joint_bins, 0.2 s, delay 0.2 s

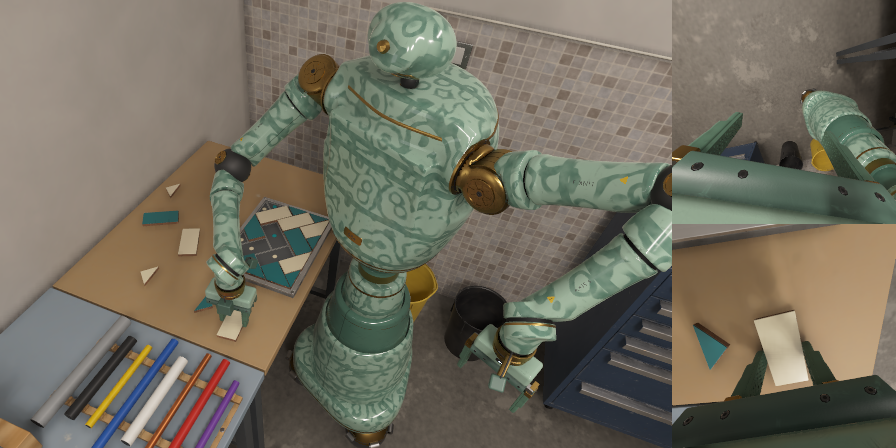R joints 49 21 -73 82 80 -100 -125, 439 -105 818, 0 -1 -100, -54 84 -1, 49. L joints 1 126 -46 138 93 -37 46, 212 441 997, 0 0 -100, -1 -100 0, 110. Torso joints 407. Base. Camera 771 495 1808, -54 -48 -69, -72 69 8

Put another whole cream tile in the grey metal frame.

127 143 127 160 137 115 168 90 128 128 128 128 128 128 128 255 128 128 128 128
